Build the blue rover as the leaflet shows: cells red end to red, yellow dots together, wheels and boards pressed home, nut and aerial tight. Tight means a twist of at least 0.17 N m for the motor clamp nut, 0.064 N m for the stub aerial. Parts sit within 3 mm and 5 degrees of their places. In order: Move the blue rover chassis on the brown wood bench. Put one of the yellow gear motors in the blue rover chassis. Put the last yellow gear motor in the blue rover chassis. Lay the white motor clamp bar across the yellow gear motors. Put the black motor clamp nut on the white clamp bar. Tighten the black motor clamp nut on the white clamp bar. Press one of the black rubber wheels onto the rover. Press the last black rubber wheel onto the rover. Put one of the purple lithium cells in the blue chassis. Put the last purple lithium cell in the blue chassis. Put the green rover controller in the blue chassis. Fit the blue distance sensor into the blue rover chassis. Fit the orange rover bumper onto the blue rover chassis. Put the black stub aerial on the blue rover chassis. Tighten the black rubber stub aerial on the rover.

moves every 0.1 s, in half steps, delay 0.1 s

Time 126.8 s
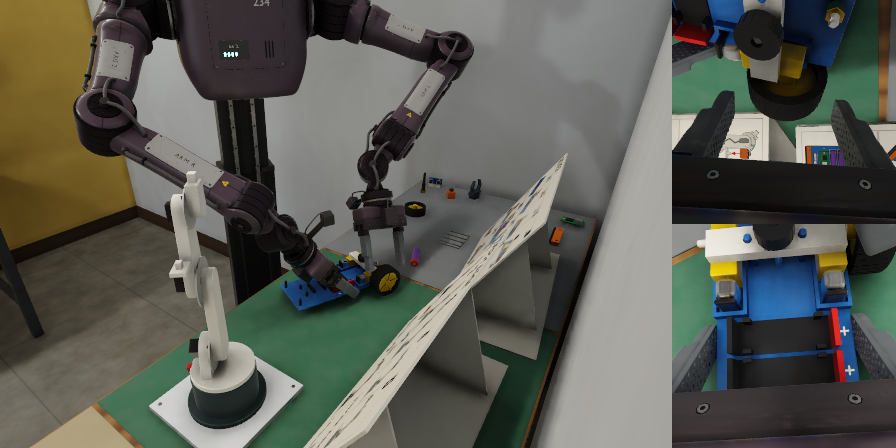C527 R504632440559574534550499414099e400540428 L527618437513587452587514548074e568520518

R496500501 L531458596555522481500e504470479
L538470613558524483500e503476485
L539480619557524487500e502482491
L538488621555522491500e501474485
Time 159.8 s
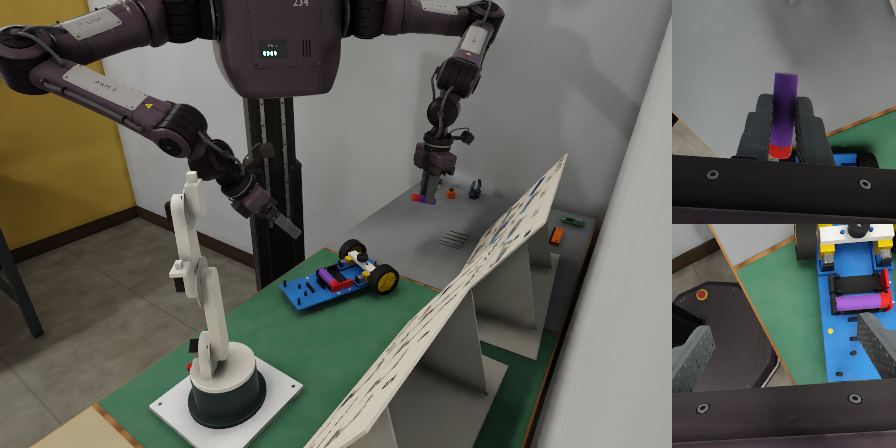C527 R472601450555577532551500414110e366516439 L553601483492600502539505408017e592503544

L400506444514430499500
L400508444516432497500
L401510442516432497500e454520368
L405514441515432495500e445504374
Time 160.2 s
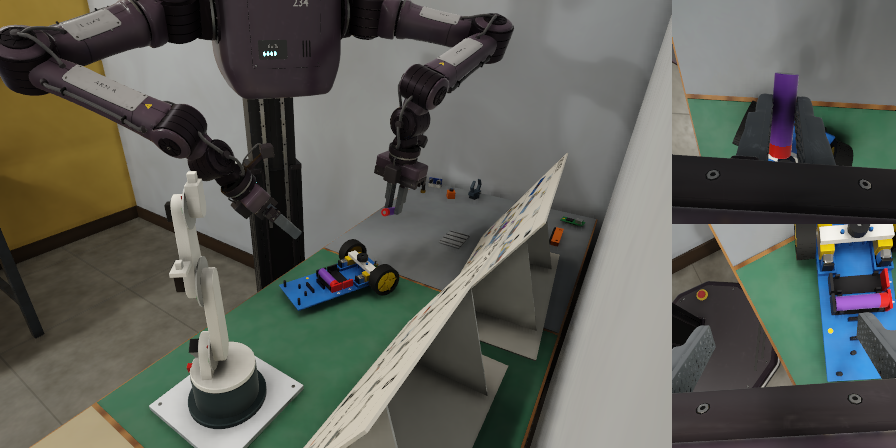C527 R472601450555577532551500414110e366516439 L531603470490599509580513441017e589511515

L413518441515432493500e435506386
L415522441515432493500e430508401
L422526442515432493500e425512415
L432532442515432491500e424526431
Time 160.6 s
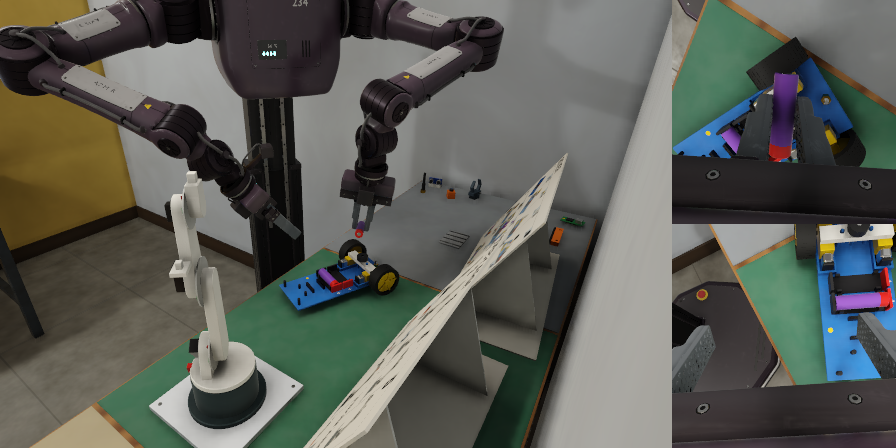C527 R472601450556577532551500414110e366516439 L512608456489598516599513490017e575512489

L447540445514434489500e425538447
L462544448514438489500e427538457
L480542461511450492500
L493534475507466495500
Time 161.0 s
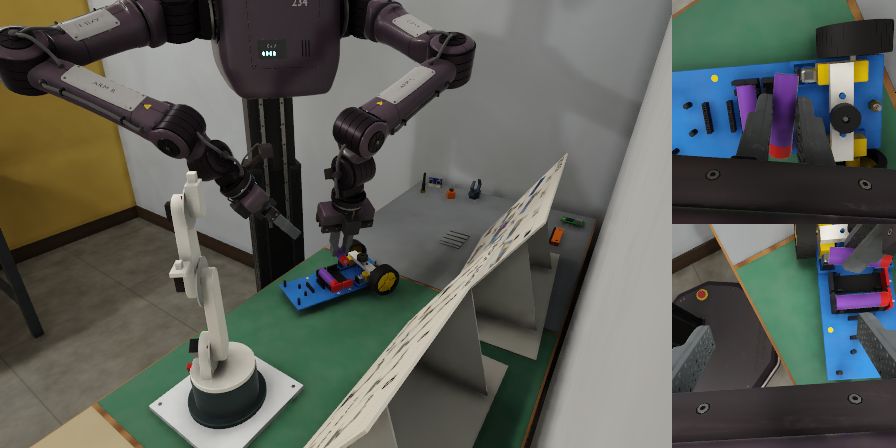C527 R472601450556577532551500414110e366516439 L501617443488597522592503539017e558519476

L502518489504482497500
L504504499500494498500
hold
L500498502
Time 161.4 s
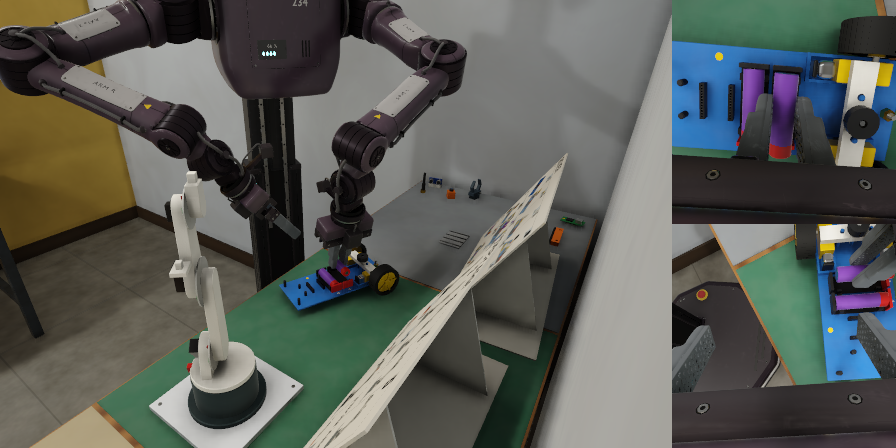C527 R472601450556577532551500414110e366516439 L500621441487597523587499550017e553522475

L500498502498500500500
L502502500491500496500
L504508499486500490500
L505510503489500494500
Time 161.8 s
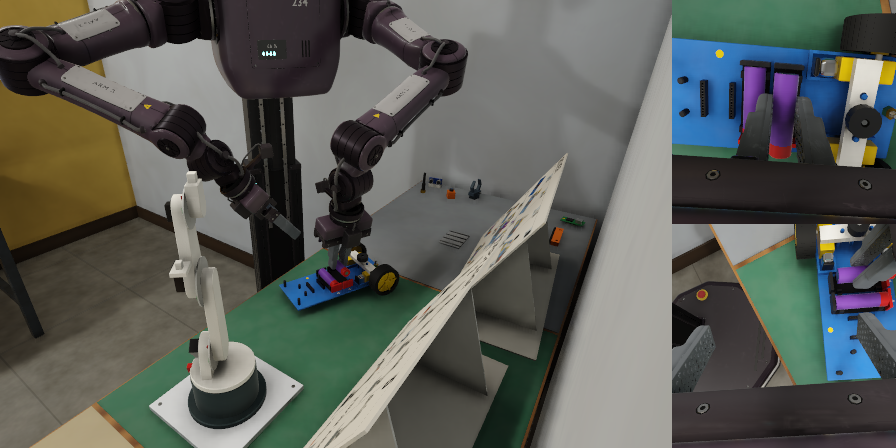C527 R472601450556577532551500414110e366516439 L501622440490598519587499550017e554522475

L503510504
L499506506
L498502509
L498500509502500500500
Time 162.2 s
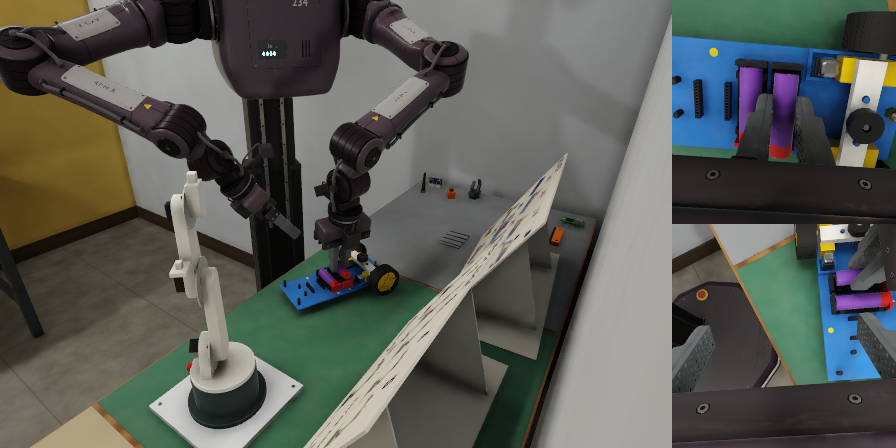C527 R472601450556577532551500414110e366516439 L501624441491598515587500550017e555523476

L501502504504500501500
L501506504509500504500
L501508504512500508500
L501510504509500506500
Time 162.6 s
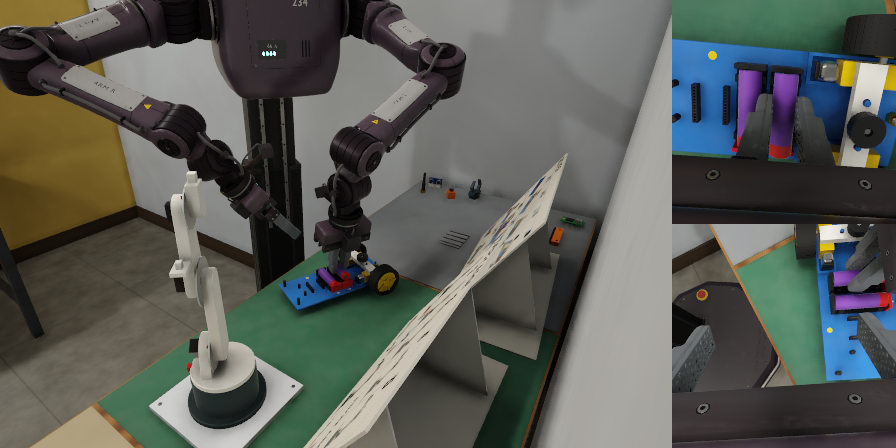C527 R472601450556577532551500414110e366516439 L501625441489597520587499550017e553524475

L500512502
L500512502
L500514502
L500512502
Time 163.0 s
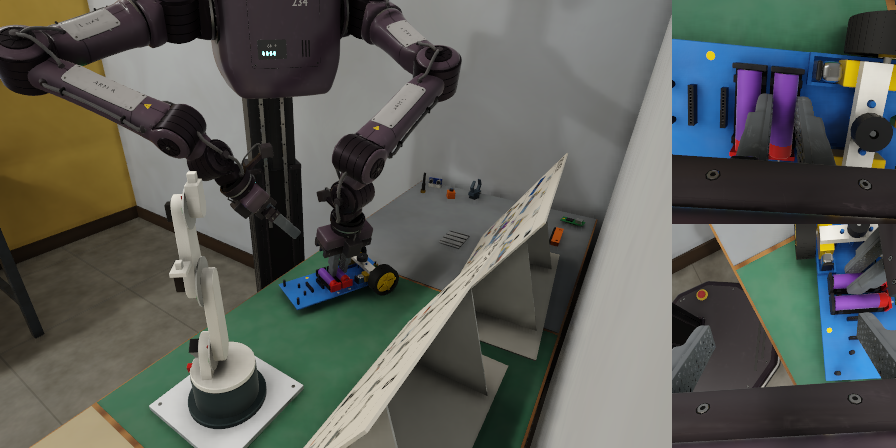C527 R472601450556577532551500414110e366516439 L500627441487596523587499550017e551525475

hold
hold
L503500504
L505498503498500500510
L505496503500500500505
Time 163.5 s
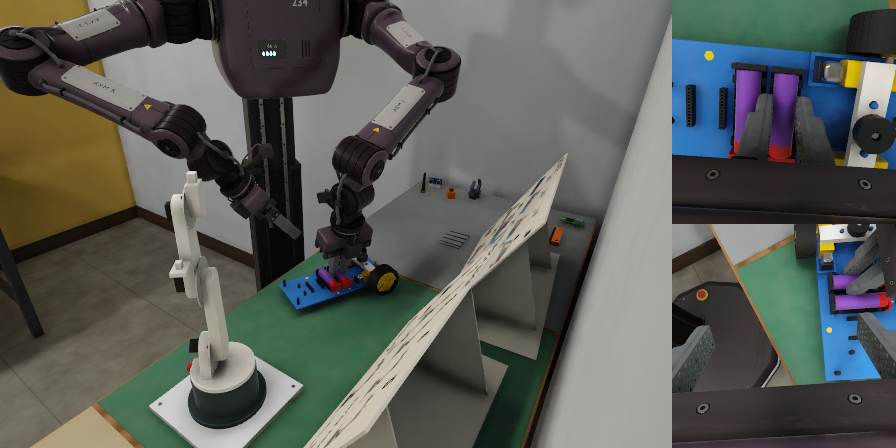C527 R472601450556577532551500414110e366516439 L501627441487596523587500550017e551526475

hold
hold
hold
hold
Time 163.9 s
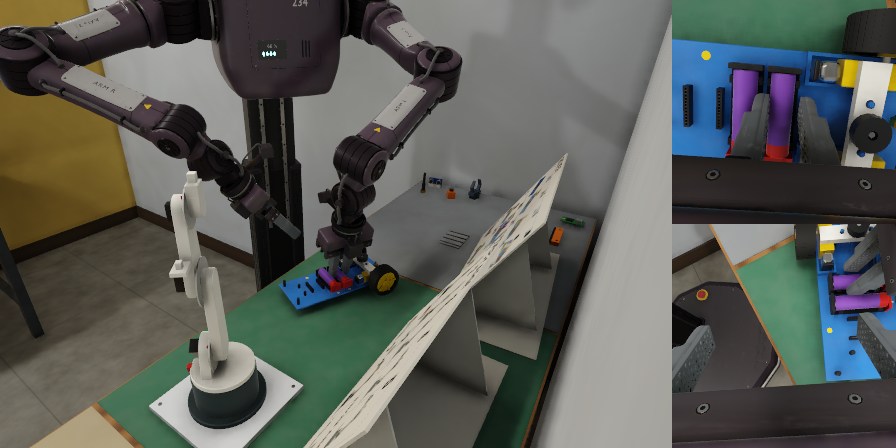C527 R472601450556577532551500414110e366516439 L501627441487596523587499550022e552526475

hold
hold
L500476502
L501454506498504500500
L509448525492520502500
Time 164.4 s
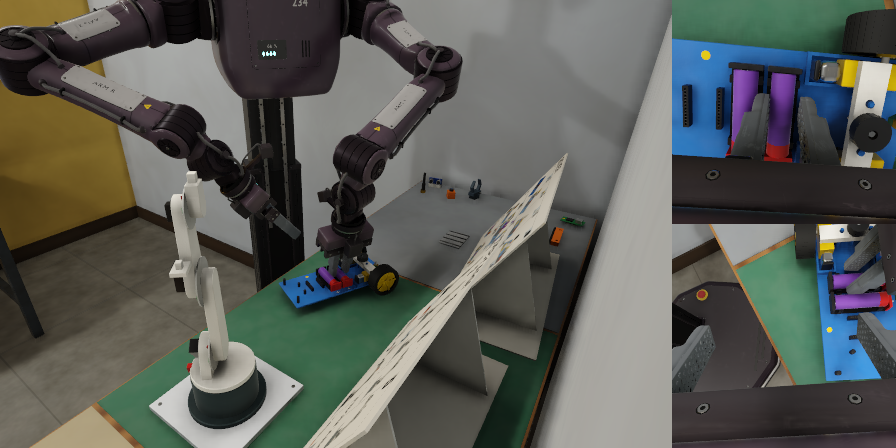C527 R472601450556577532551500414110e366516439 L501625441488596523587499550022e552525475

L524454548488538502528e555464522
L554468567486550501500e568464536
L577484573484554499500e577466552
L592492574485554499500e578468564
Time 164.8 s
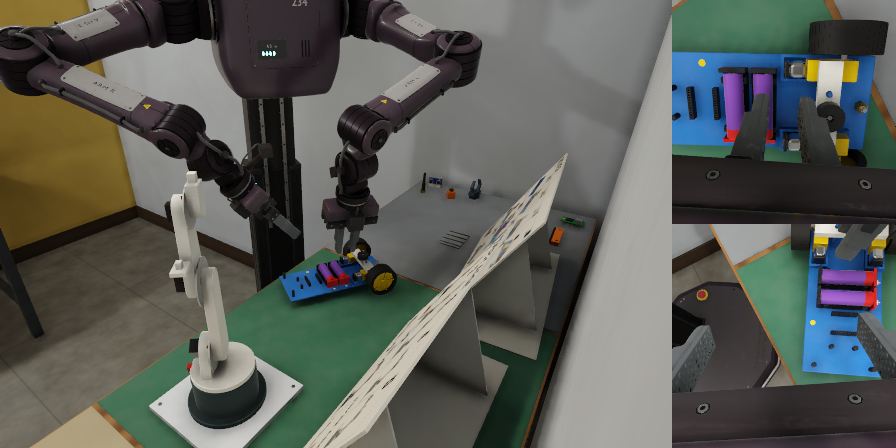C527 R472601450556576532551500414110e366516439 L507616450493598518597503526022e564518480

L595494569489552498500e573468572
L596496567491548498500e563468575
L598496565491546496500
L600496562491544496500
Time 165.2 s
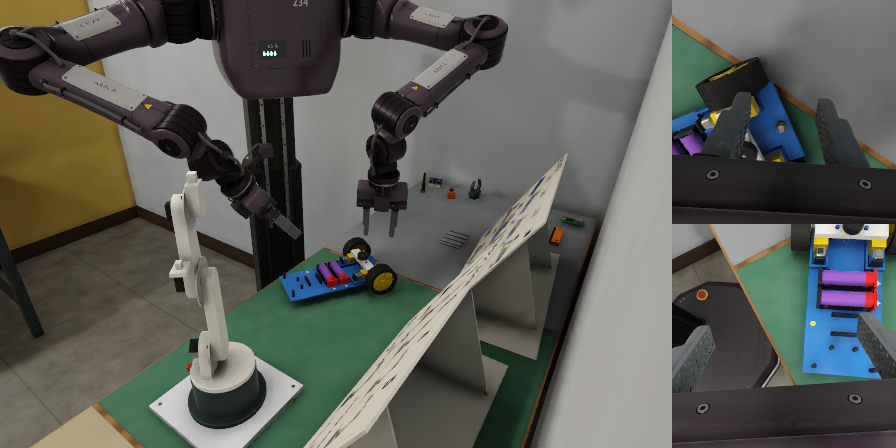C527 R472601450556577532551500414110e366516439 L528615466499600510599502486050e581510497

L602498562493544495500
L603498560495544493500
L603500558494544491500e527474611
L600500556494544491500e515484621
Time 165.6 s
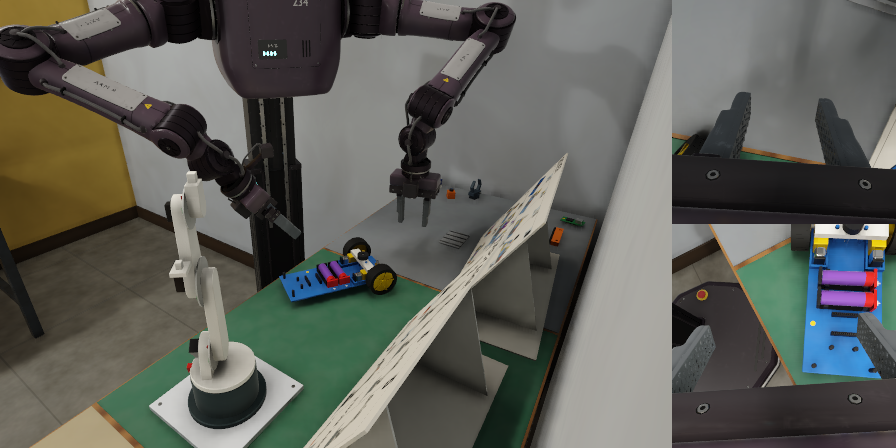C527 R472601450556577532551500414110e366516439 L550614479505600503589497454050e591505521

L600500556497542493500
L604500555496542491500
L604500553496542491500
L604500553498542488500
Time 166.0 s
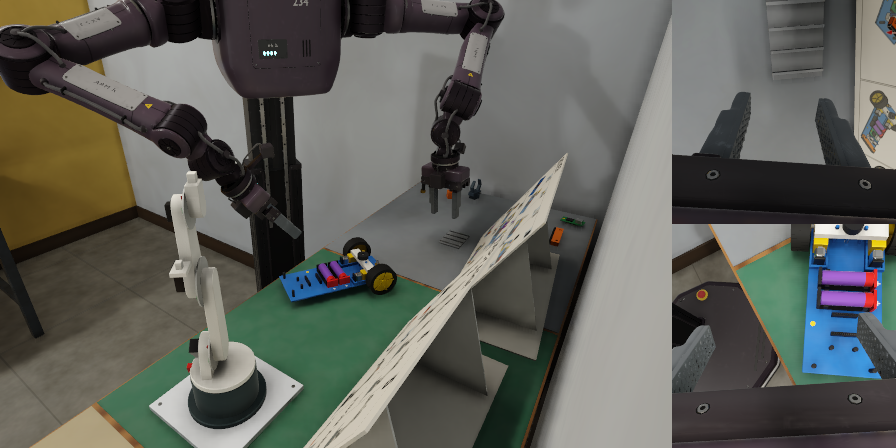C527 R472601450555577532551500414110e366516439 L573614491511599497569490428050e592501549

L606500551498542488500
L605502549498542488500
L605502549497544486500
L605502549499544486500e478494547
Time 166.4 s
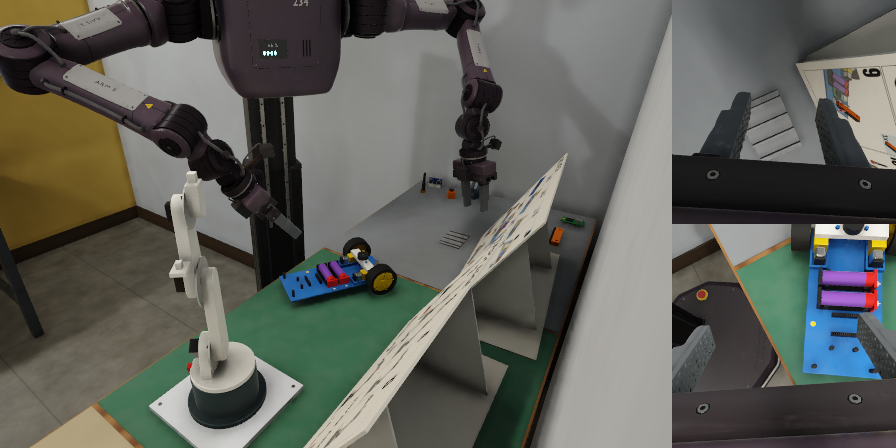C527 R472601450555577532551500414110e366516439 L597615503517598490542484411050e586499568

L605500547501542485500e483498530
L606502543501542484500e491498516
L606504543501542484500
L608504542502544481500
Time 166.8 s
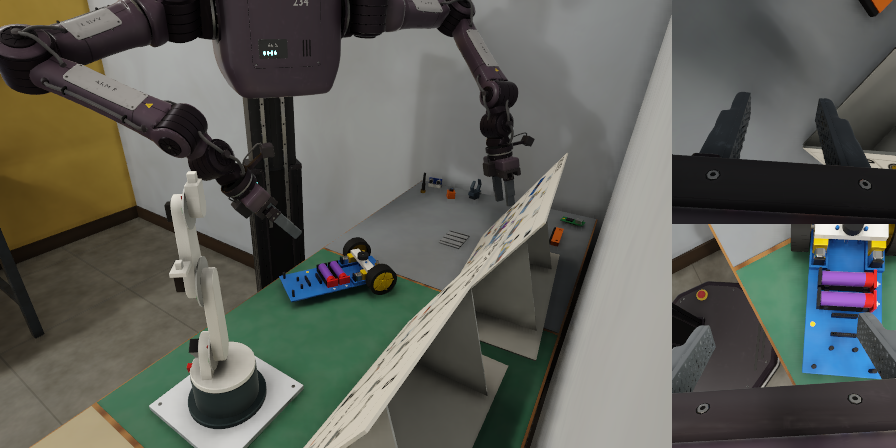C527 R472601450555577532551500414110e366516439 L621616513523596484509481402050e582498575

L607504538502544481500
L610504534504546479500
L610506530504548477500
L608510520505548475500
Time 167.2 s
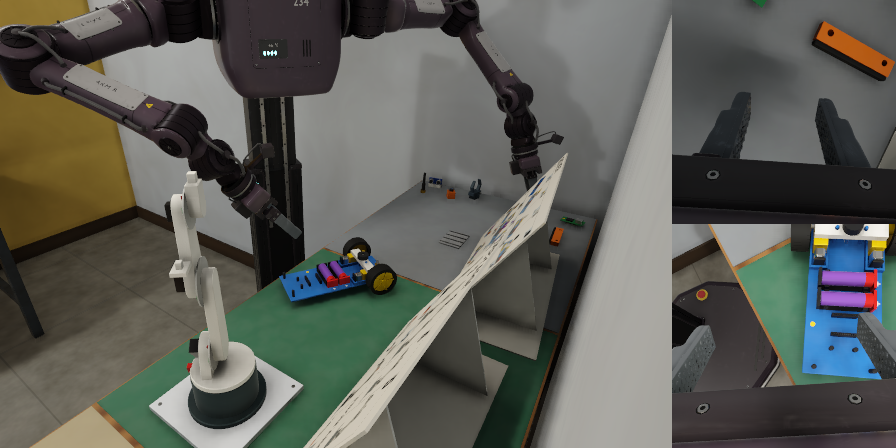C527 R472601450555577532551500414110e366516439 L646618522530593477473485405050e585498571

L600512509507548474500
L570512495506540478500
L540510486505528483500e509536460
L516504489502514489500
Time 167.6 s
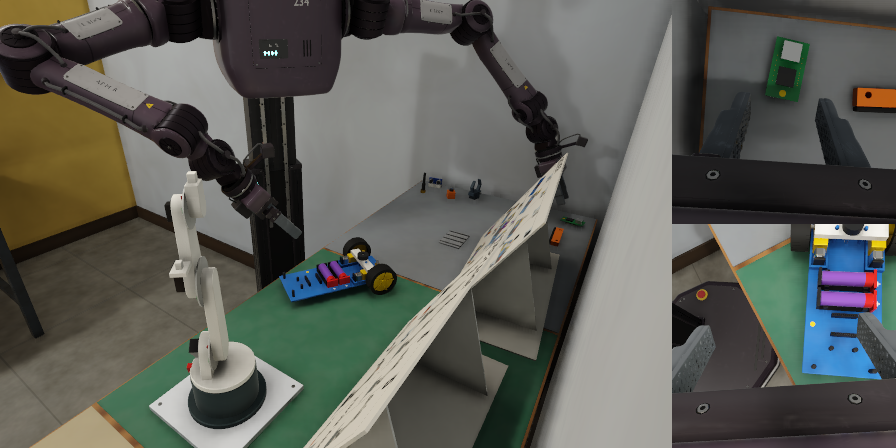C527 R473601450555577532551500414110e366516439 L667621524536588469440497420050e590503557

L500500500501504496500
hold
hold
L502514491500502500500
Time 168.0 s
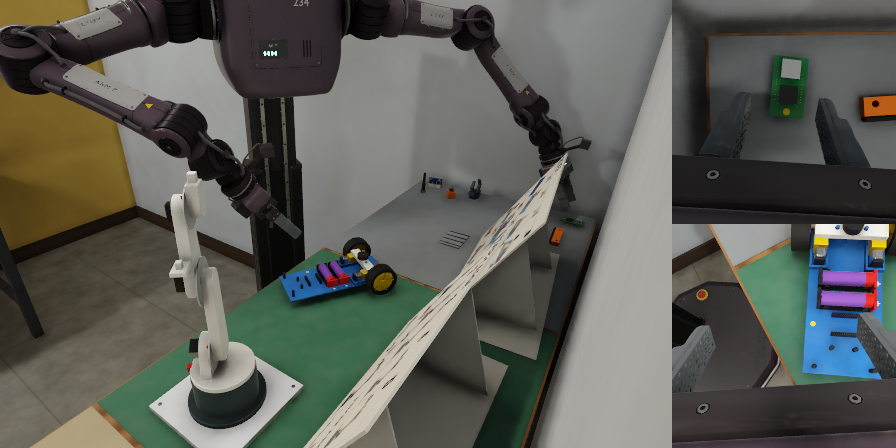C527 R472601450555577532551500414110e366516439 L670621523538587468434501425050e590506555

L509530484498504500500
L510538480
L511538484500502498500
L510534486
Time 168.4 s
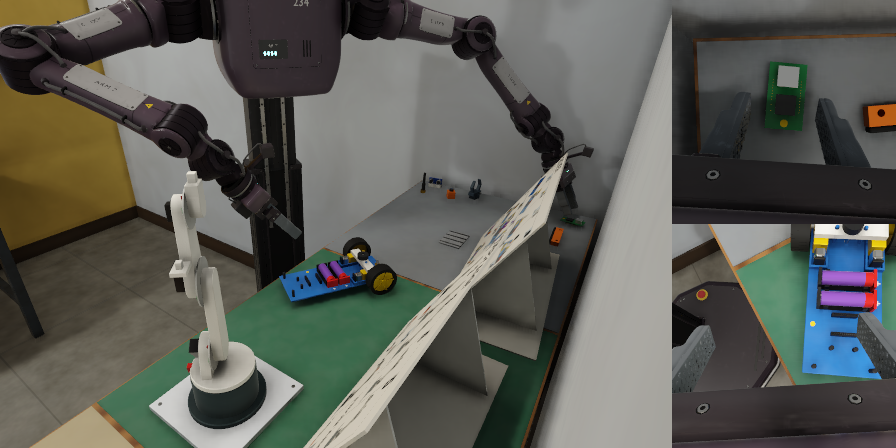C527 R472601450555577532551500414110e366516439 L672627520537587467433500426050e590513548

L506526489
L503512495500500500500
hold
hold
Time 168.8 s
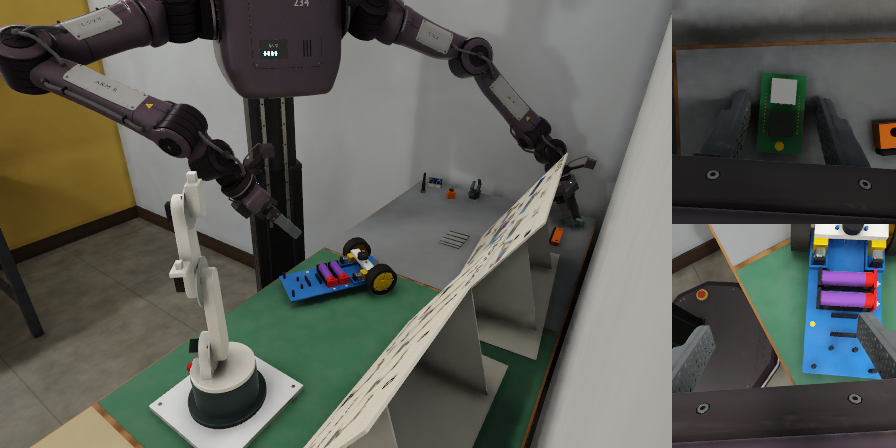C527 R472601450555577532551500414110e366516439 L674634517537587466432500426050e588524543

L496496501500500500474
hold
hold
hold
hold
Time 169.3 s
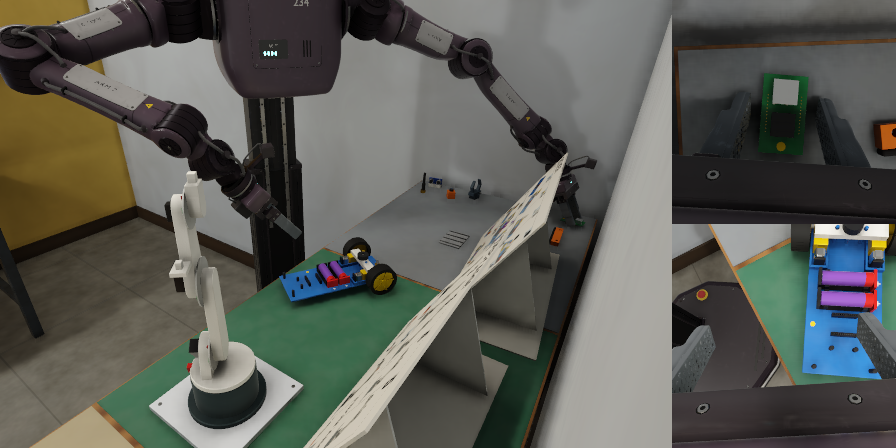C527 R472601450555577532551500414110e366516439 L674633517537587466432500426050e588524543

hold
hold
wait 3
L498474500
L492452502
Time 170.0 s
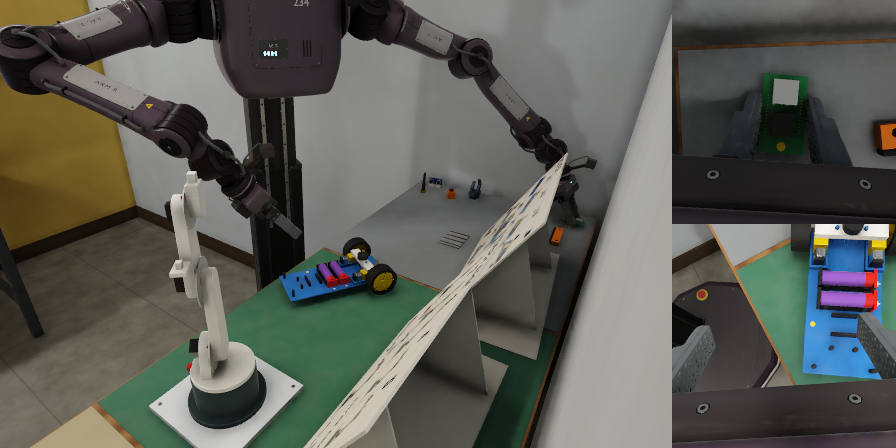C527 R472601450555577532551500414110e366516439 L674633517537587466432500426033e588524543

L463452509500502500500
L431466511500506500500
L408476508500508500500
L387484497500508500500
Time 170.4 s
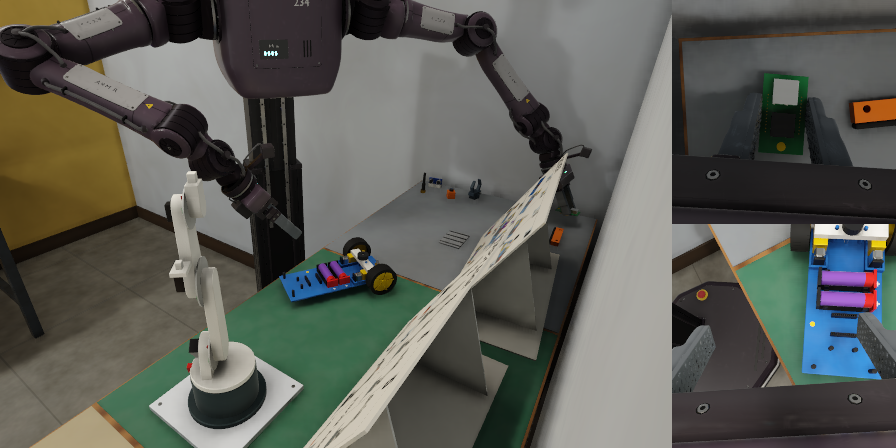C527 R472601450555577532551500414110e366516439 L667625518537587466431501428033e590507553

L377490487500508500500
L377494483498508502500
L376498481498508502500
L378498479500506500500
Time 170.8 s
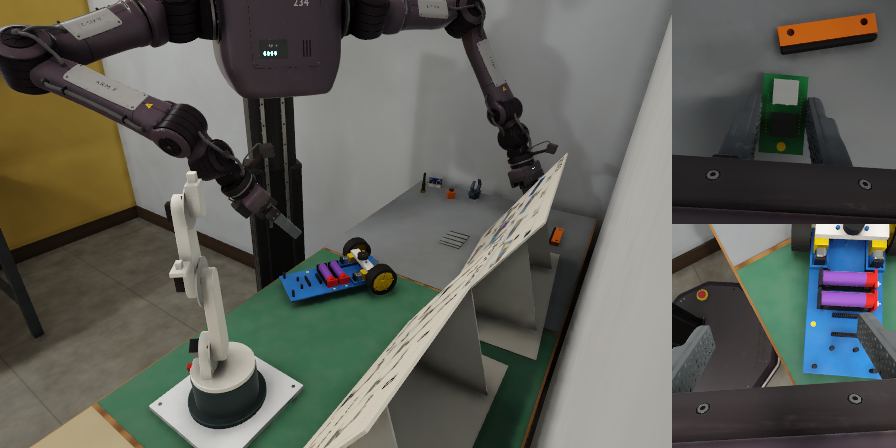C527 R472601450555577532551500414110e366516439 L641623516534587464427501432033e586498567

L380498480500506500500
L380500480500506500500
L378502479500506500500
L379500476498506500500
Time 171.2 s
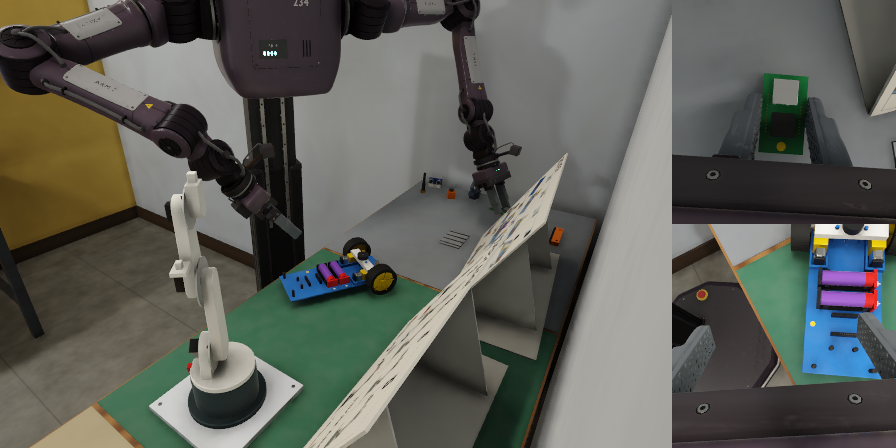C527 R472601450555577532551500414110e366516439 L614623511533587463424501435033e584494572

L379502474498506502500
L381504472500506500500
L381504474500506500500
L381504472500508500500
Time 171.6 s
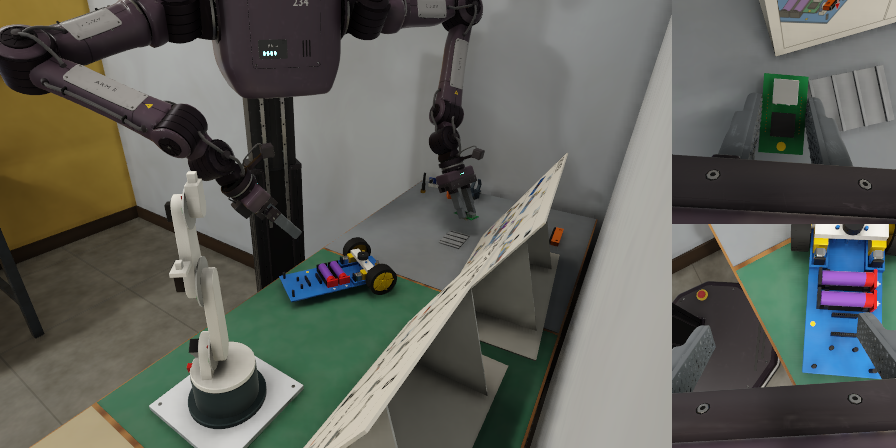C527 R472601450555577532551500414110e366516438 L588623506531587461421500439033e586497568

L381504472500508500500
L381506472500506500500
L382508468498506500500
L383508465498506500500
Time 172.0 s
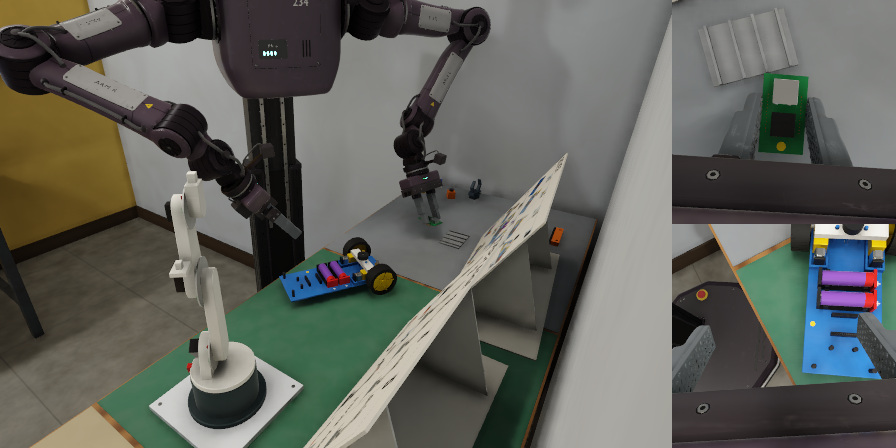C527 R472601450555577532551500414110e366516438 L562625499529587460418500443033e589508557

L385510465500506500500
L389514462500508498500
L409516462500508498500
L441516467500506500500
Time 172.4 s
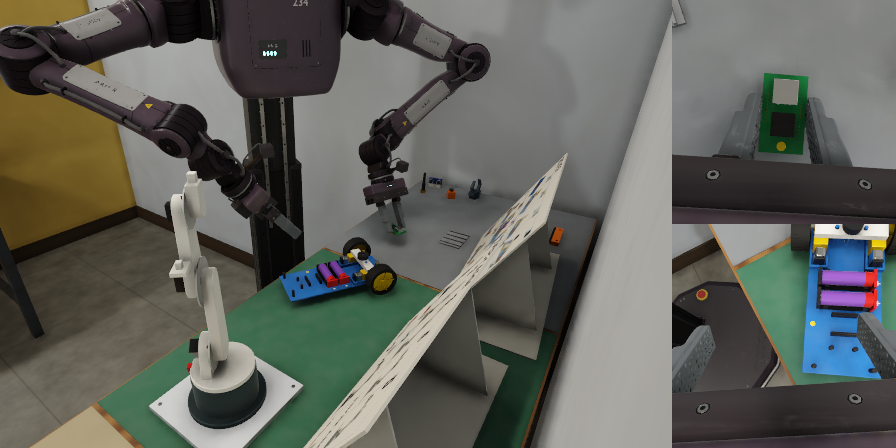C527 R472601450555577532551500414110e366516439 L537627490526587458415500447033e586529539

L469512475498504500500
hold
L498500500
hold
